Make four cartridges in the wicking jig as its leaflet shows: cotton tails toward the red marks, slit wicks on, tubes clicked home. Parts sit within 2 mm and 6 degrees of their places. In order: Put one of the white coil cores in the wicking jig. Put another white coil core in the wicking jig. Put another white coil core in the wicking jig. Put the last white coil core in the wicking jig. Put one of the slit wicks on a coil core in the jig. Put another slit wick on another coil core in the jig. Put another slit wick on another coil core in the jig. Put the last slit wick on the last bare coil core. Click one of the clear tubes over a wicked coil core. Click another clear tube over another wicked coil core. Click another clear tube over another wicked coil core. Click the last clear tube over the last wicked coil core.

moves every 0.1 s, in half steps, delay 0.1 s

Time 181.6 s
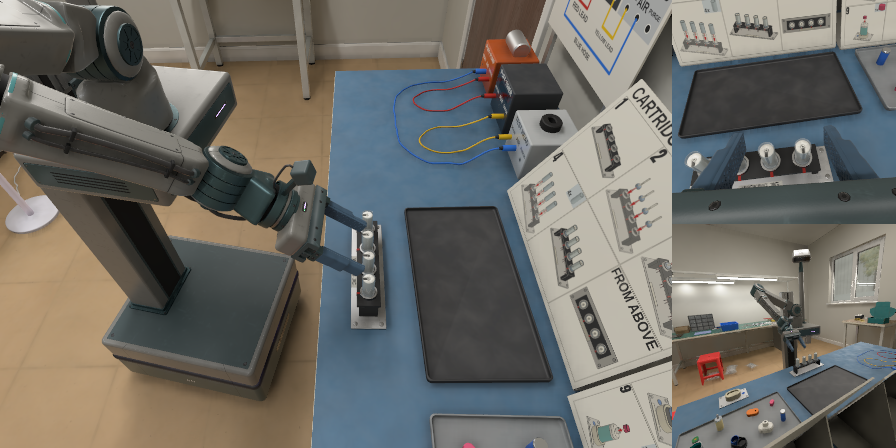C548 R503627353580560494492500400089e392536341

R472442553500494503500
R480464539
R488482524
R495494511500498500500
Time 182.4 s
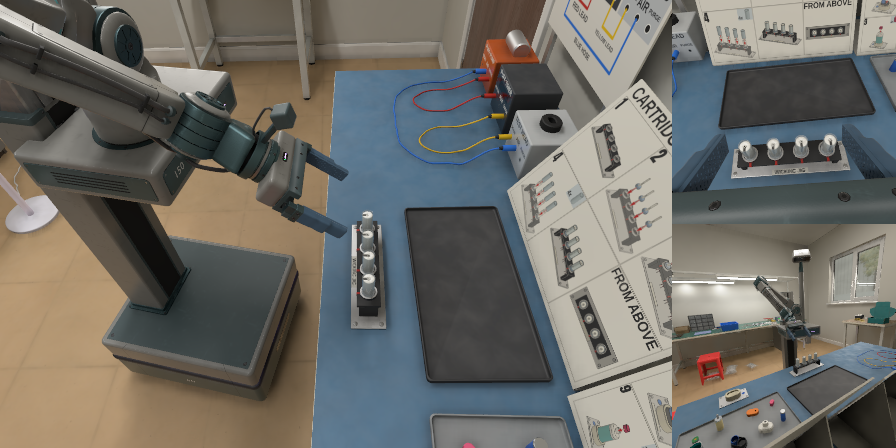C548 R497616363579561497496500400110e388520352

hold
hold
hold
hold
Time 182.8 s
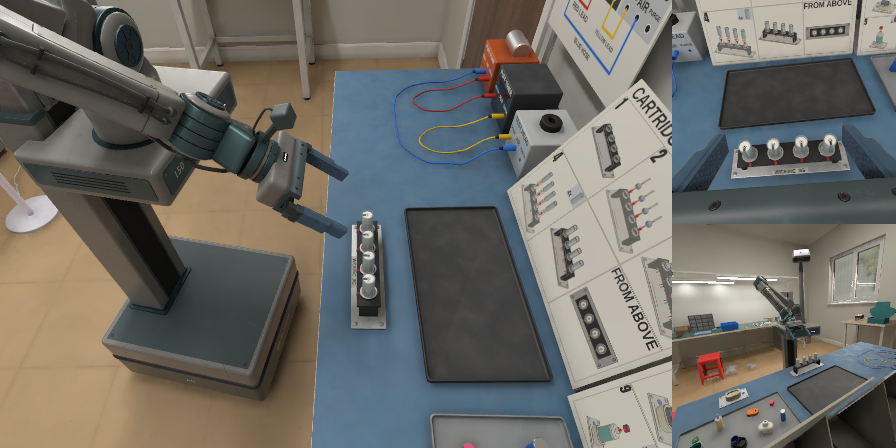C548 R498616363579561497496500400110e388520351

hold
hold
hold
hold
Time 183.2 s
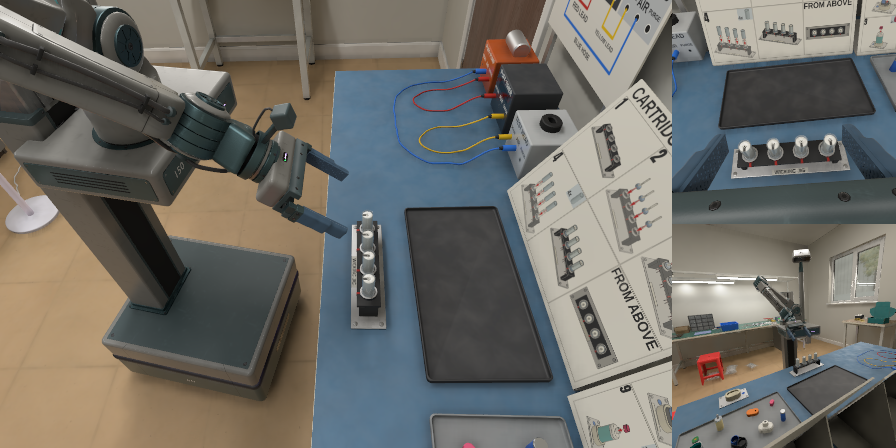C548 R497616363579561497496500400110e388521351

done
